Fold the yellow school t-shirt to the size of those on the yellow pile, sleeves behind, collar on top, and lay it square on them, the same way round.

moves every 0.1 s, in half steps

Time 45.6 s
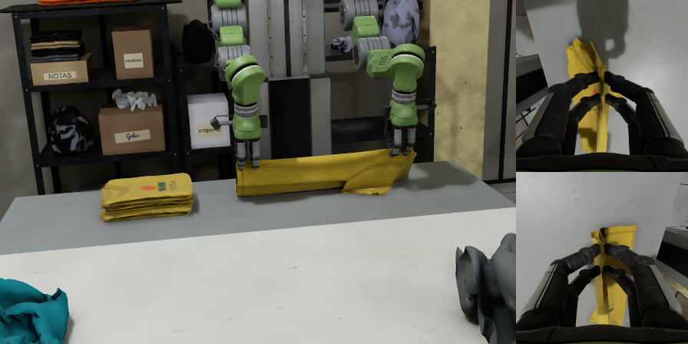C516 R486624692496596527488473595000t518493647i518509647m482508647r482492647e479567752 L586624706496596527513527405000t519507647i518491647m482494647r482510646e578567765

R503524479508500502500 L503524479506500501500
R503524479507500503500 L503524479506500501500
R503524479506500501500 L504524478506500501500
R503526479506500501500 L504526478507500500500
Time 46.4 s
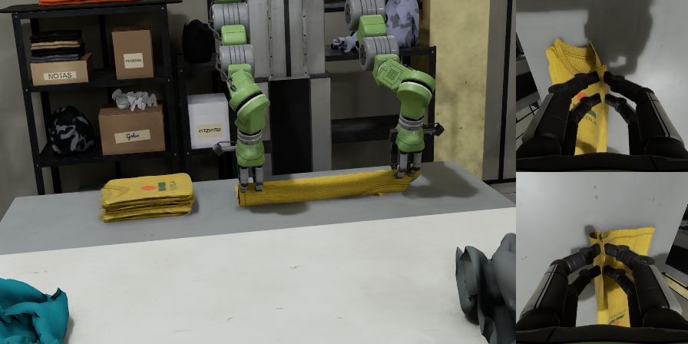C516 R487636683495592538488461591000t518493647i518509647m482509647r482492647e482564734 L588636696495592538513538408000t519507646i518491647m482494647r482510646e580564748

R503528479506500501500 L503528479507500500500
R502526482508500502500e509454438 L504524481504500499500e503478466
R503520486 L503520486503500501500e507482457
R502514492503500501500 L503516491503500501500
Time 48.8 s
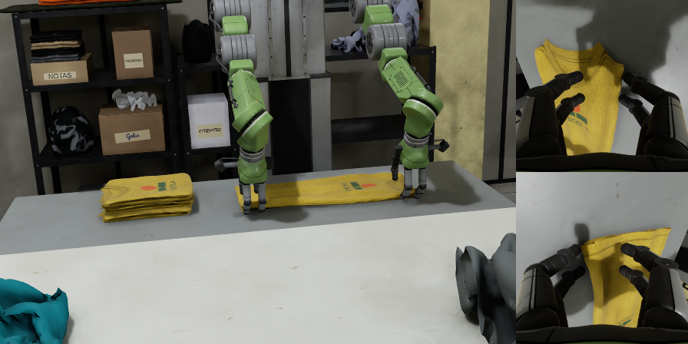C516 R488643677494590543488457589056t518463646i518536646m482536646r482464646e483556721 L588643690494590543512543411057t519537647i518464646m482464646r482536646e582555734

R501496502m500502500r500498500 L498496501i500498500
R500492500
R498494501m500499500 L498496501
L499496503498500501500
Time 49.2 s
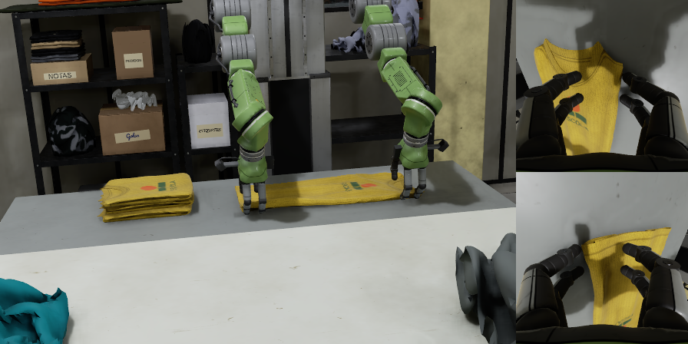C516 R488643676494590543488457589056t518464647i518536646m482536646r482463646e483556721 L588642690494590542513543410056t519536647i518464646m482464646r482536646e582555734

R501496502 L499494503
R501496502
R501494502497500499500 L500494500
R501492497496500501500 L501494497497500499500
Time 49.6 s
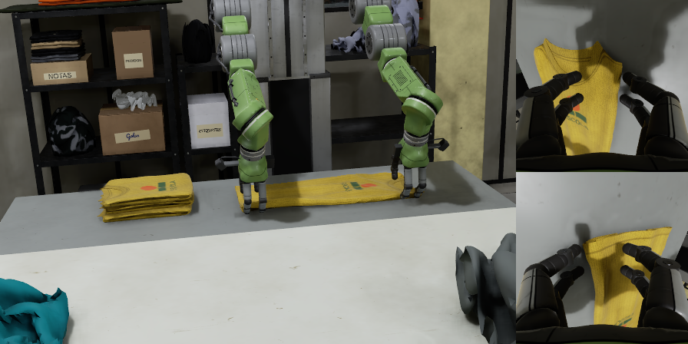C516 R488642676494591542488458590056t518464647i518536646m482536646r482464646e483556721 L588642689494591542512542410056t519536647i518464646m482464646r482536646e582555734

R501492494494500499500 L500490493494500499500
R503486486492500498500 L502488489489500498500
R501484484487500499500 L503482483486500497500
R503480486484500499500 L502480489486500497500
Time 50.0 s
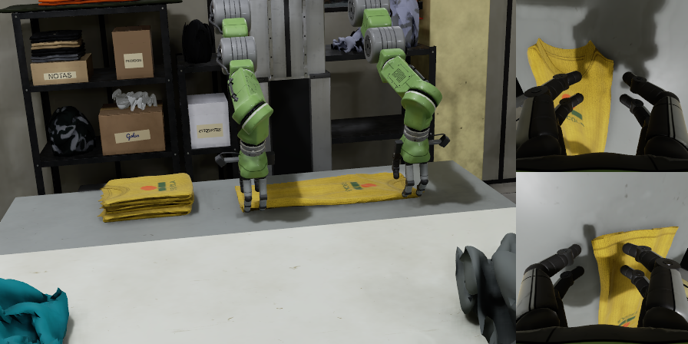C516 R489640672495593535488465593056t518464647i518536646m482536646r482464646e483557723 L589639686495594534513535407056t519536647i518464646m482464646r482536646e582557737

R501478494483500497500 L500478493484500499500
R500474500483500497500 L500478500484500499500
R498472504483500497500 L501472504483500497500
R499472506484500499500 L499470506483500497500
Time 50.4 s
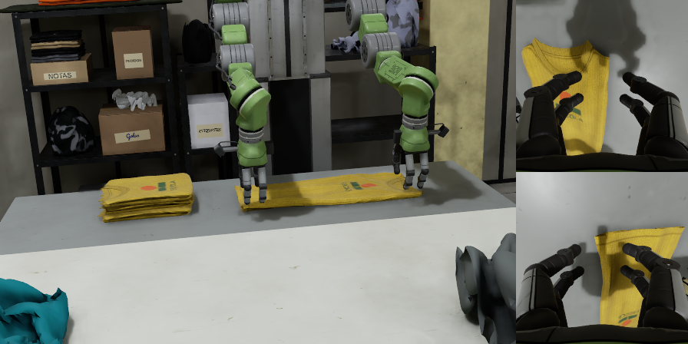C516 R489635671497597523487477596056t518464647i518536646m482536646r482464646e482563732 L589634685497597523513523404056t519536647i518464646m482464646r482536646e581562746

R499470506484500499500 L499470506484500499500
R499472506484500499500 L501472504484500499500
R499474506486500497500 L499474506484500499500
R500476510486500497500 L498476511486500497500
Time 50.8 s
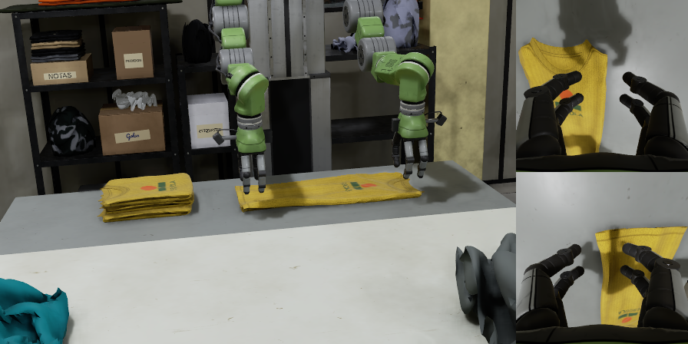C516 R489629672498599512487488598056t518464647i518536646m482536646r482464646e481567740 L589629685498599511514511402056t519536647i518464646m482464646r482536646e579566754

R497476514486500497500 L497478517486500497500
R497478521487500499500 L497478521487500499500
R497478524487500499500 L496478522489500498500
R497484521490500500500 L498484518492500498500
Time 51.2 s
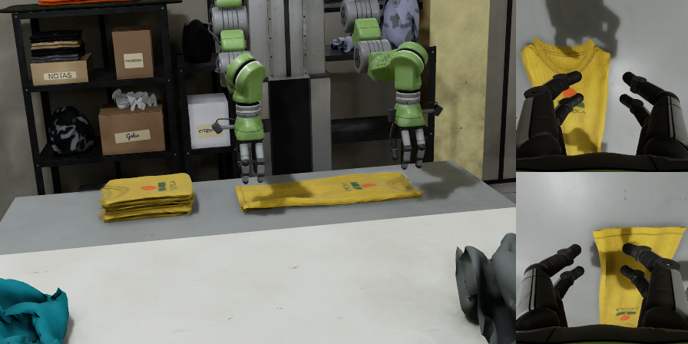C516 R488624675499600502487498599056t518464647i518536646m482536646r482464646e480571749 L588624689500600502514502401056t519536647i518464646m482464646r482536646e578569763

R497490514494500499500 L497490514494500499500
R499496506e497490509 L500496507497500499500
R499498503e499490503 Le500502500
R501498502500500500500
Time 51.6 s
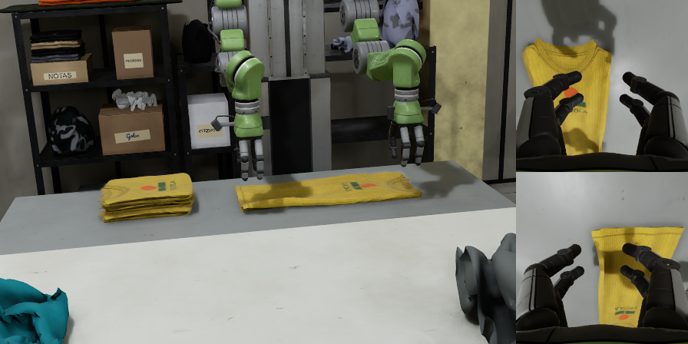C516 R488624676500600501487499599056t518464647i518536646m482536646r482464646e479571752 L588624690500600500514500401056t519536647i518464646m482464646r482536646e578570766

hold
R499498503 B500499501
B498495508
L499498503 B496486521
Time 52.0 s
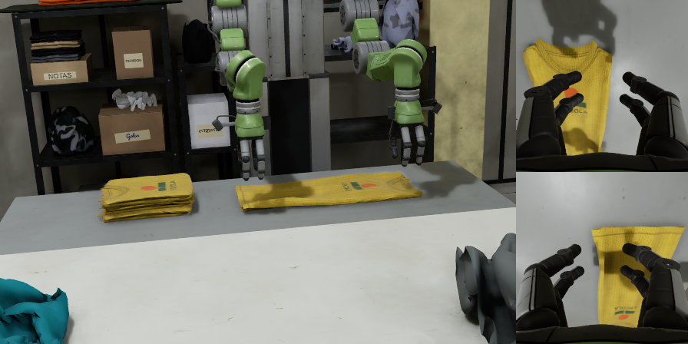C516 R489624676499600501485499599056t518464647i518536646m482536646r482464646e479570752 L589624691500600500515500401056t519536647i518464646m482464646r482536646e577570767

B493476537
B491466550
B489459561
B488454569
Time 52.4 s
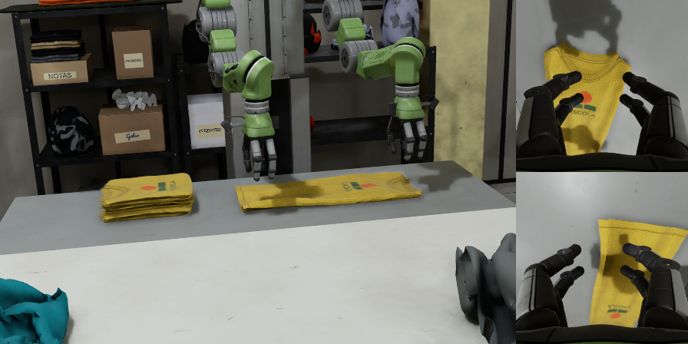C516 R495623674499600500470499595056t518464647i518536646m482536646r482464646e474570748 L591624705500600500530500405056t519536647i518464646m482464646r482536646e569570776

B488451574
B488451574
B489453571
B489457565
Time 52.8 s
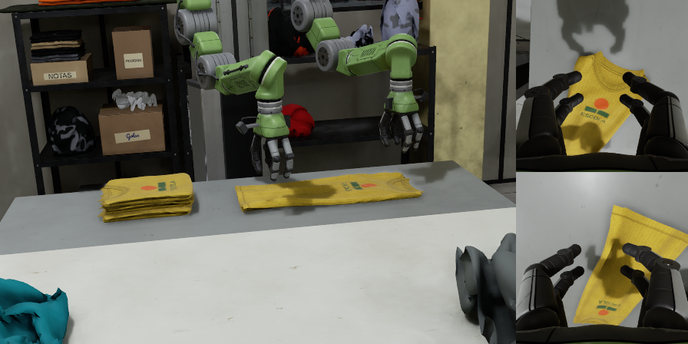C516 R503624673499600500451499587056t518464647i518536646m482536646r482464646e467570741 L590623723500600500550500413056t519536647i518464646m482464646r482536646e554570788

B491463555
B492471544
B495481529
B497491514
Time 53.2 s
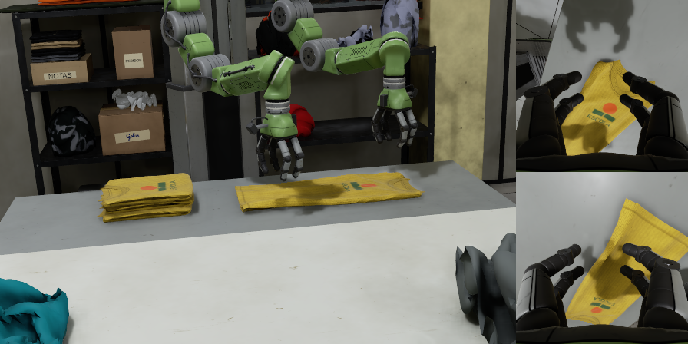C516 R507624672500600500441499581056t518464647i518536646m482536646r482464646e464570735 L588623732500600500560500420056t519536647i518464646m482464646r482536646e544570794

R505498504
hold
hold
hold
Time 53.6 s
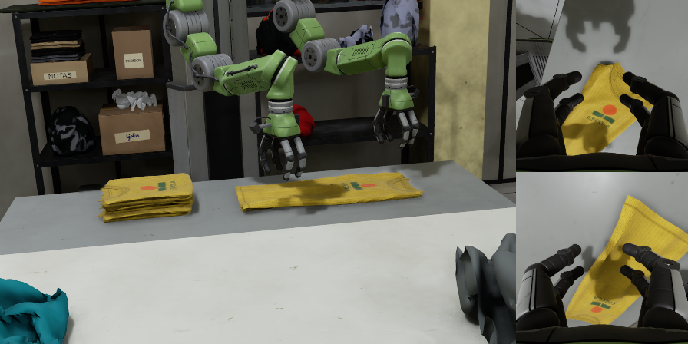C516 R508624673499600500441499581056t518464647i518536646m482536646r482464646e464570735 L590624733500600500560500420056t519536647i518464646m482464646r482536646e543570794

L494496502
hold
hold
hold
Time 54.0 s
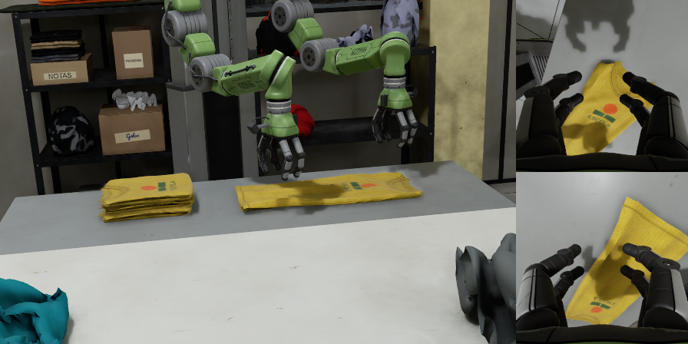C516 R507624673500600500441499581056t518464647i518536646m482536646r482464646e463570735 L589623733500600500560500420056t519536647i518464646m482464646r482536646e543570795

hold
R506498505500496500500t500498500i500502500m500502500r500498500e505510497 L490500500500496500500t500502500i500498500m500498500r500502500e497512499
R513498508500492500500 L476498497500492500500
R520498511500488500500 L462498494500490500500t500502500
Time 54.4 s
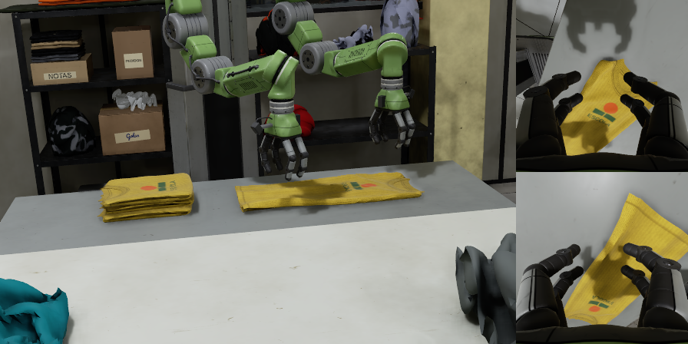C516 R510624674499600500438499578059t518462647i518538646m482537646r482462646e464572735 L586624732500600500563500422059t519537647i518463646m482462646r482537646e542572795

R525498512500486500500 L454496490500486500500
R531502517500482500500 L444502490500482500500
R538502520500478500500 L438502487500478500500
R544504521499474498500 L429504485498474501500
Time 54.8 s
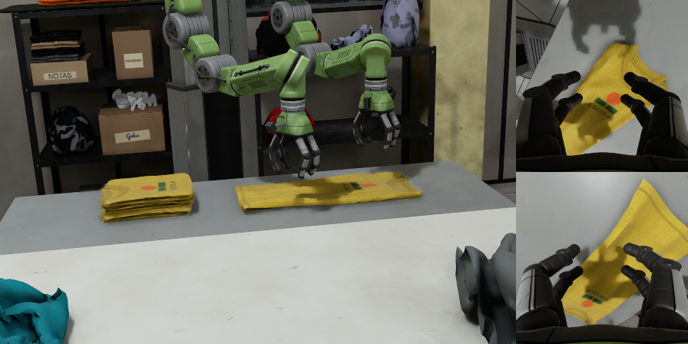C516 R517624677499600500427499569060t518462647i518538646m482538646r482462646e467571735 L574624729501600500573500432060t519538647i518462646m482462646r482538646e538573796

R545506520499472498500 L425506486498472501500
R542508522500472500500 L427508485500472500500
R539508522500472500500 L429510485501472502500
R540508519501472497500 L435510486499472503500
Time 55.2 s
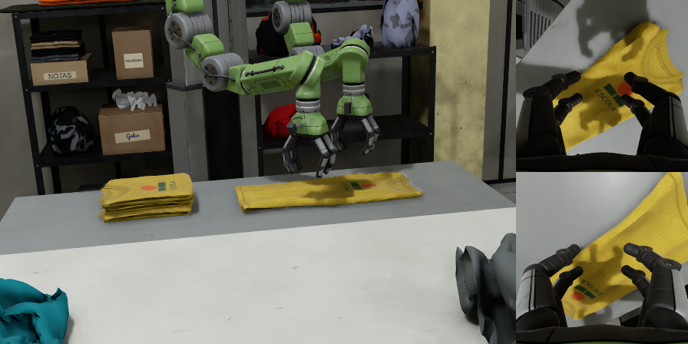C516 R526626681499600500415499552060t518462647i518538646m482538646r482462646e471570735 L558626726500600500586500448060t519538647i518462646m482462646r482538646e533575798

R536510517501472497500 L440510487498472501500
R533512516500470500500 L443512488500472500500
R530514516500470500500 L447514490500472500500
R529512514499472498500 L453514491498472501500
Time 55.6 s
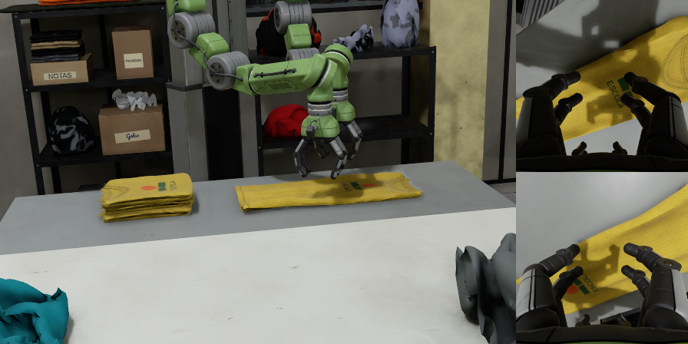C516 R533629684499600500405499532060t518462647i518538646m482538646r482462646e475569734 L547629724501600500594499467060t519538647i518462646m482462646r482538646e530577798

R525514515499472498500 L456514492498470501500
R522514511499472498500 L461516493499470503500
R517518510502472499500 L467518494499472503500
R516518509502472499500 L472518495500472500500
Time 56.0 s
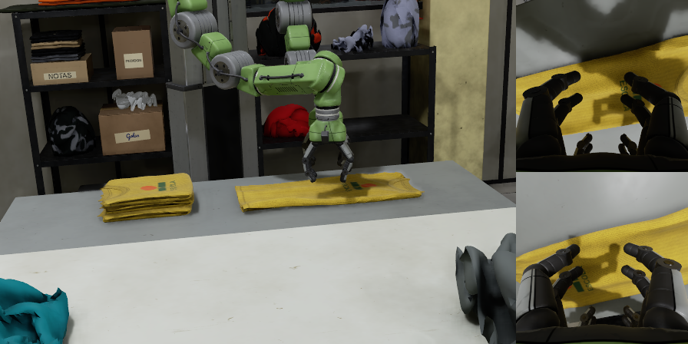C516 R538633686500600500401500512060t518462647i518538646m482538646r482462646e478569734 L539633722500600500599500488060t519538647i518462646m482462646r482538646e528578798

R512516507499472498500 L478518496500472500500
R509516506499472498500 L482518498498472501500
R506518505500472500500 L487518499498472501500
R505518504500478500500 L493518500500478500500
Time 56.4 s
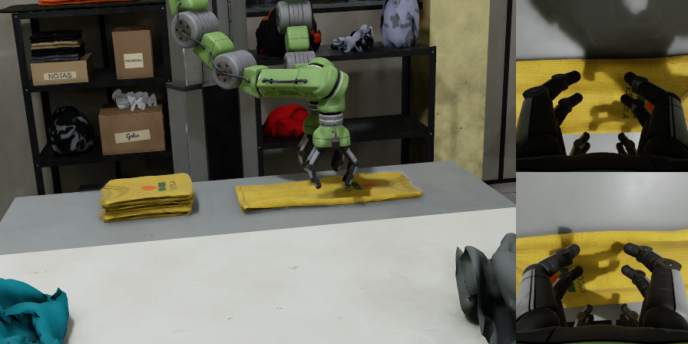C516 R540637687500600500400500491060t518462647i518538646m482538646r482462646e479569734 L536637721500600500600500509060t519538647i518462646m482462646r482538646e527579798

R502520503500484500500 L497520502500486500500
R498524501 L499524503
R498522501499498498500 L498524501500498500500
R497520502 L498520501
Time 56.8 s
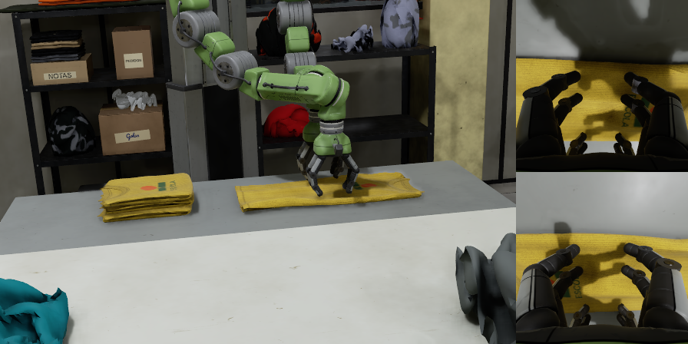C516 R540642687500600500401500486060t518462647i518538646m482538646r482462646e480569734 L536642721500600501599500513060t519538647i518462646m482462646r482538646e527580798

R498518501 L498518501
R498514501 L499514503
R499510503 L499510503
hold
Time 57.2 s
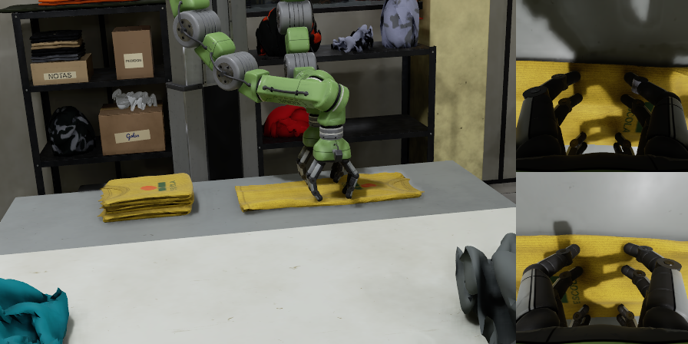C516 R540645687500600500401500486060t518462647i518538646m482538646r482462646e480570734 L536645721500600501599500513060t519538647i518462646m482462646r482538646e527580798

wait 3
R498500501 L500500500
R500500500 L502500499
hold
hold
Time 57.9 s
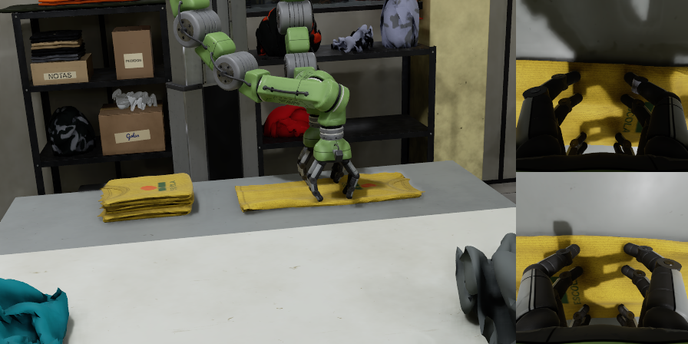C516 R541645687500600500401500487060t518462647i518538646m482538646r482462646e480569734 L536645721500600500599500513060t519538647i518462646m482462646r482538646e527580797

hold
R498502501 L498502501
R497506502 L497508502
R497512502 L497512502497500499500
R497514502 L497512502
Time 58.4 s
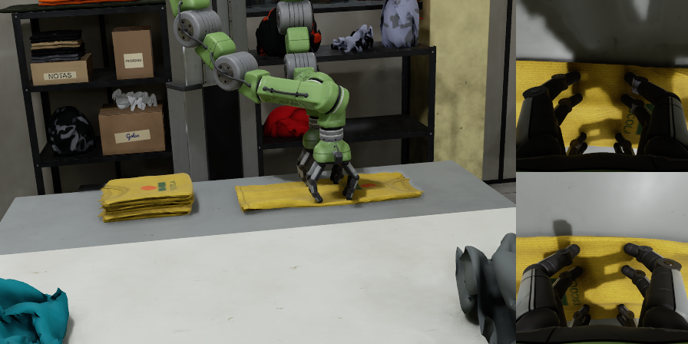C516 R540646687500600500401500486060t518462647i518538646m482538646r482462646e480570734 L536646721500600500599500513060t519538647i518462646m482462646r482538646e527581798

R497510502 L499510503
R497506502 L499510503
Ri500500501 Li500499501
Rm500501501r500500501 L499508503
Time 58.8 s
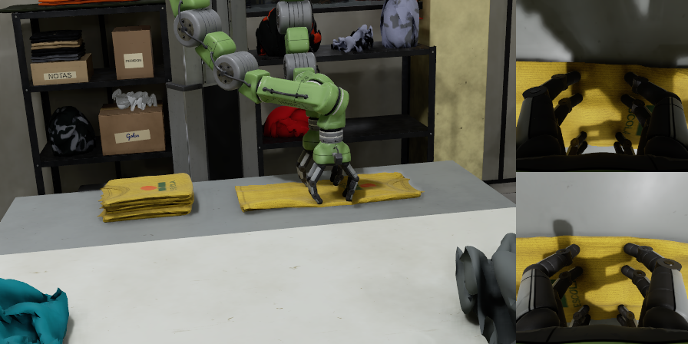C516 R540647687500600500401500486060t518462647i518538647m482538646r482462646e480570733 L535647721500600499599500513060t519538647i518463646m482463646r482538646e527581798

Li500498501m500499501
Rt500499500 L499506503m500498501r500501501
Ri500501500m500502500 Lt499500500
hold
Li500498501
Rm500502501 Lr500501500
R497504502 Li500497501
L499506503
R497506502 Lm500498500
Lt501501500
Li500497500m500498500
Rm500502500
Lr500502500
Rt500505500i500495500m500495500r500505500 Lt500495500i500504500m500504500r500495500
Li500505500m500505500
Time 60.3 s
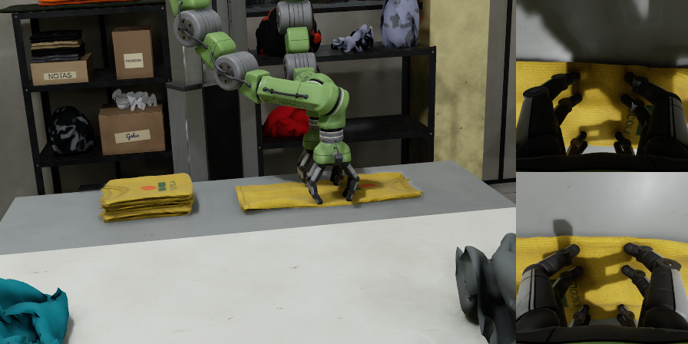C516 R540647687500600500401500486059t518462647i518538647m482538647r482462647e480570733 L536647721500600499599500513059t519538647i518462646m482462647r482537647e527581798

Rt500505500i500495500r500505500 Lt500495500
Rt500505500i500495500m500495500r500505500 Lt500495500i500505500m500505500r500495500
Rt500505500i500495500m500495500r500505500 Lt500495500i500505500m500505500r500495500
Rt500505500i500495500m500495500r500505500 L499506503t500495500i500505500m500505500r500495500
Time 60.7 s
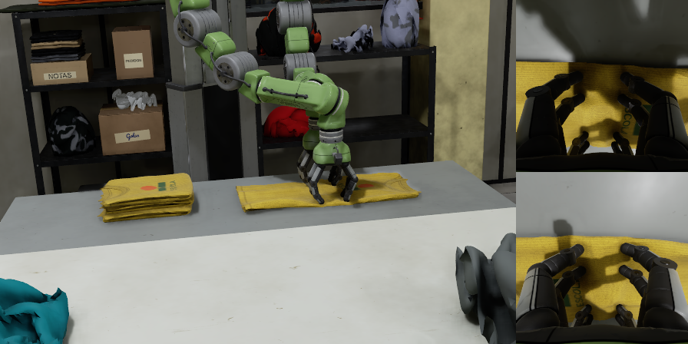C516 R540647687500600500401500486048t518468647i518533647m482533647r482467647e480570733 L535647721500600499599500513050t519532647i518466646m482467647r482532647e527581798

Rt500505500i500495500m500495500r500505500 Lt500495500i500505500m500505500r500495500
Rt500505500i500495500m500495500r500505500 Lt500495500i500505500m500505500r500495500
Rt500505500i500495500m500495500r500505500 Lt500495500m500505500r500495500
Rt500505500i500495500m500495500r500505500 Lt500495500i500505500m500505500r500495500
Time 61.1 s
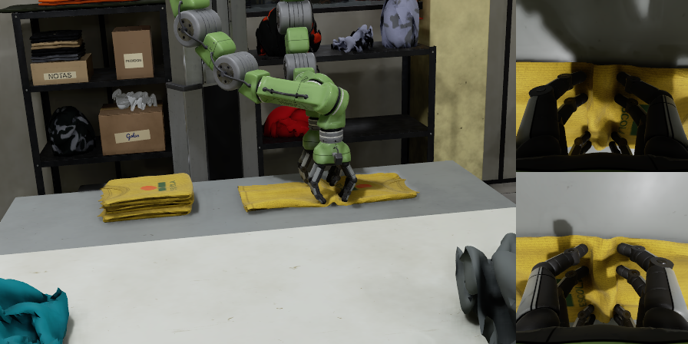C516 R540647687500600500401500486039t518473647i518529647m482529647r482471647e480570733 L535647721500600499599500513041t519527647i518470646m482471647r482528647e527581798

Rt500505500i500495500m500495500r500505500 Lt500495500m500505500r500495500
Rt500505500i500495500m500495500r500505500 Lt500495500i500504500m500505500r500495500
Rt500506500i500495500m500495500r500505500 Lt500495500i500504500m500505500r500495500
Rt500506500i500495500m500495500r500505500 Lt500495500i500504500m500505500r500495500
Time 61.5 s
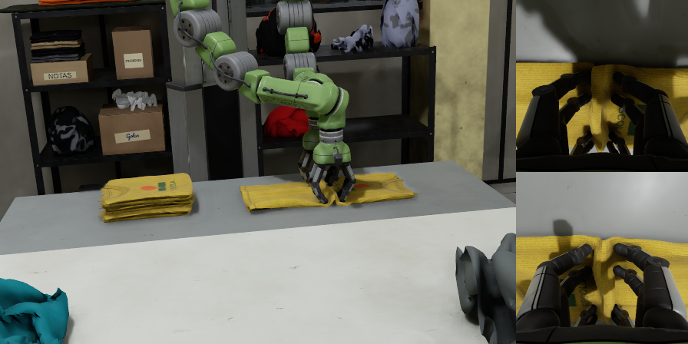C516 R540647687500600500401500486029t518479647i518524647m482525646r482476647e480570733 L535647721500600499599500513032t519522647i518474646m482475647r482522647e527581798

Rt500506500i500495500m500495500r500505500 L498508504t500495500i500504500m500505500r500495500
Rt500506500i500495500m500495500r500505500 Lt500495500i500504500m500505500r500495500
Rt500506500i500495500m500495500r500505500 Lt500495500i500504501m500505500r500495500
Rt500506500i500495500m500495500r500505500 L501506504t500495500i500504501m500505500r500495500
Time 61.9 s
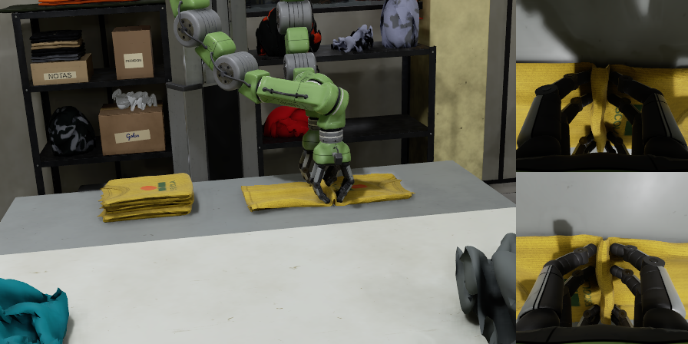C516 R540647687500600500401500486017t518486647i518519647m482520646r482482646e480570733 L535647721500600499599500513023t519517647i518478646m482480647r482517647e527581798

Rt500506500i500495500m500495500r500505500 Lt500494500i500504500m500505500r500495500
Rt500506500i500495500m500495500r500505500 Lt500494500i500505500m500505500r500495500
Rt500507499i500494500m500495500r500505500 Lt500494500i500505500m500505500r500495500
Rt500507499i500493499m500495500r500505500 Lt500494500i500505500m500506500r500495500
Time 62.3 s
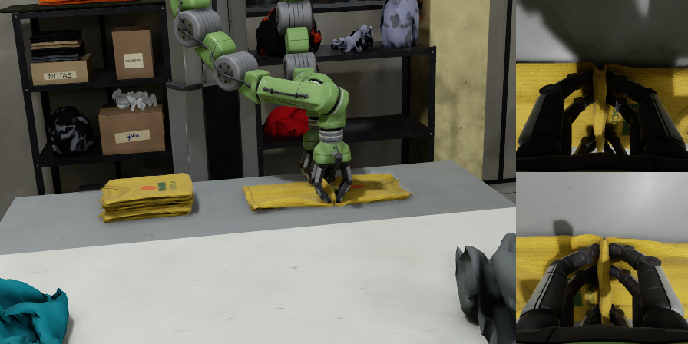C516 R540647687500600500401500486008t518492648i518516648m482515647r482487647e480570733 L535647721500600499599500513012t519510647i518482647m482485647r482511647e527581798

Rt500502499i500497499m500494500r500506500 Lt500494500i500505500m500506500r500494500
Rm500494500r500506500 Lt500493499i500506500m500507499r500494499
Rm500493499r500507499 Lt500498499i500506500m500503499r500493499
R497506502t500503498i500496498m500496498r500504498 Li500502499r500492499
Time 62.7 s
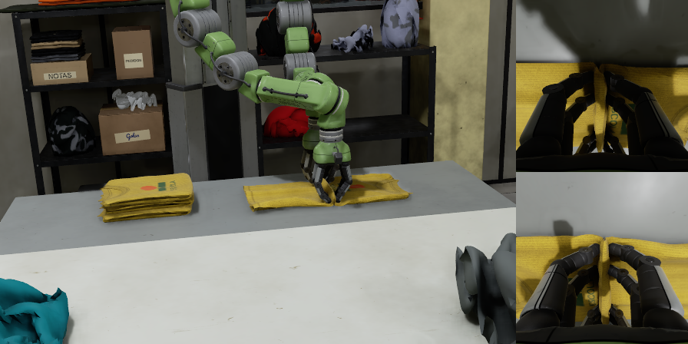C516 R540646687500600500401500486007t518492648i518515648m482513648r482489648e480570733 L535647721500600499599500513008t519507648i518484648m482486648r482509648e527581798

Rt500516492i500478490m500478489r500522489 L501508504r500492499
Rt500528484i500462477m500462476r500538475 Lt500484493i500521491m500522490r500480489
Rt500535476i500453465m500453464r500546463 Lt500472484i500538479m500539477r500464475
L498506504t500465475i500548465m500550462r500455460
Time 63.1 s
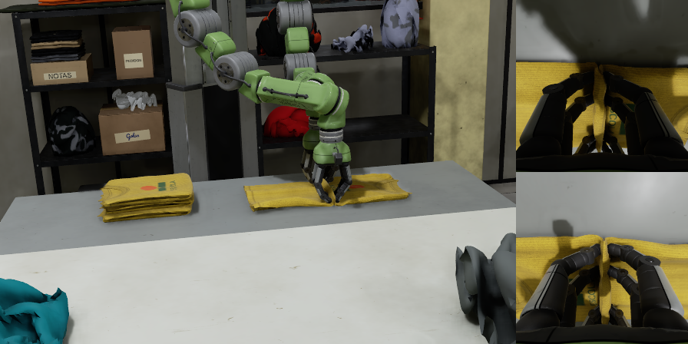C516 R540647687500600500401500486003t518495646i518514646m482512646r482492646e480570733 L536647721500600499599500513004t519505647i518485646m482486647r482505647e527581798

Rt500533476 Lm500549463r500456461
Li500547466r500456462
L501506504
hold
L499508506
R497506502
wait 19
R498502504 L499504503
R498498504 L499500503
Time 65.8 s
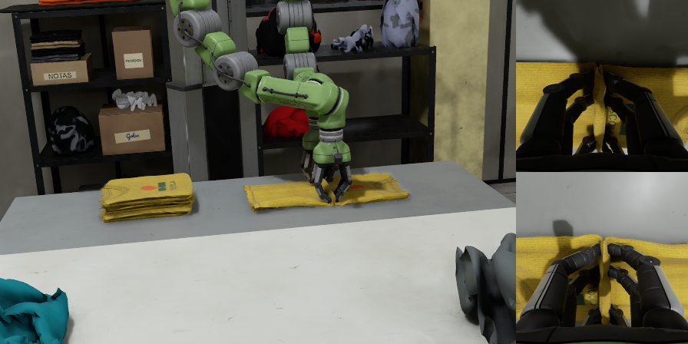C516 R540646687500600500401500486003t518495646i518514646m482512646r482492646e480570733 L535647721500600499599500513003t519504646i518485646m482487647r482505647e527581798

R498492501 L499494506
R498486501 L499488506
R498480501 L499482503
R499476503 L498476501
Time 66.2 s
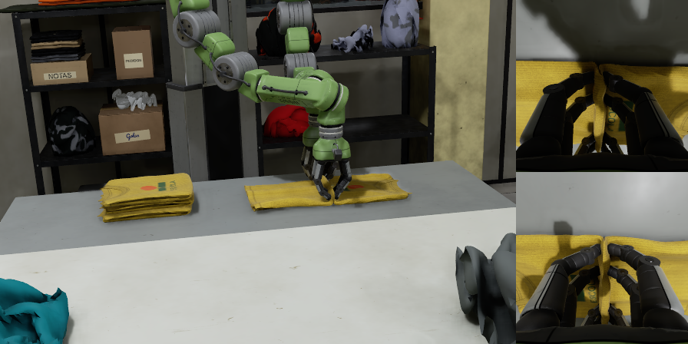C516 R540643687500600500401500487003t518495646i518514646m482512646r482492646e480570734 L535644721500600499599500513003t519504646i518485646m482487647r482505647e527581798

R499472503 L498472501
R498470504 L498470501
R500464500 L500466500
R500462500 L501464502
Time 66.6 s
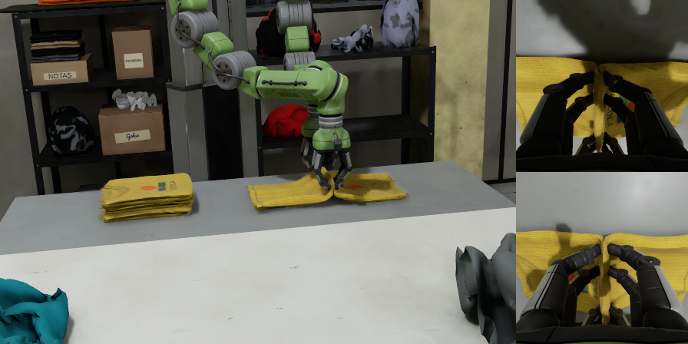C516 R540638687500600500401500487003t518495646i518514646m482512646r482492646e479569734 L535638721500600499599500513003t519504646i518485646m482487647r482505647e527580798

R498464501 L501462502
R499462503 L498462501
R498462501 L498462501
R498462501 L498464501
